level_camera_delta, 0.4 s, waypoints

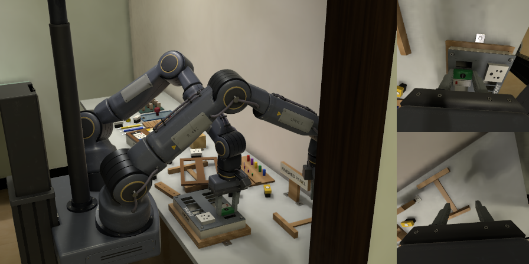R 331 705 1236, 0 100 0, 0 0 -100, 60. L 69 750 1280, -4 99 10, -91 0 -40, 43. Base. Camera 1576, -1 36 93, 100 2 0

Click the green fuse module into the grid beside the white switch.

R501500500 L500501500500501500511 B500500500
